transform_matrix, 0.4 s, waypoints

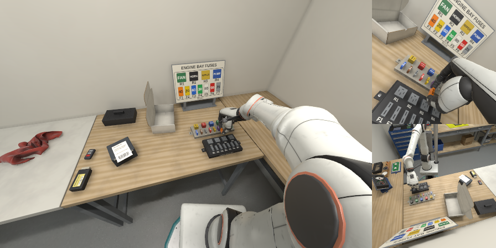R 536 -45 104, 1 0 -100, 97 24 1, 7, tips 22 51 176, 22 95 178, 9 64 89, -14 61 79, -31 59 72. Base. Camera 23 159 641, 72 2 -69, 3 -100 0
matrix: -0.243 0.970 0.009 0.536 0.970 0.243 -0.005 -0.045 -0.007 0.008 -1.000 0.104; gripper: 0.007; thumb: 0.022 0.051 0.176; index: 0.022 0.095 0.178; middle: 0.009 0.064 0.089; ring: -0.014 0.061 0.079; little: -0.031 0.059 0.072
base: 0.000 0.000 0.000

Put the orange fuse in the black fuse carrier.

matrix: -0.254 0.967 -0.003 0.457 0.967 0.254 0.000 0.005 0.001 -0.002 -1.000 0.100; gripper: 0.000; thumb: 0.025 0.076 0.166; index: 0.026 0.068 0.170; ring: -0.014 0.062 0.079
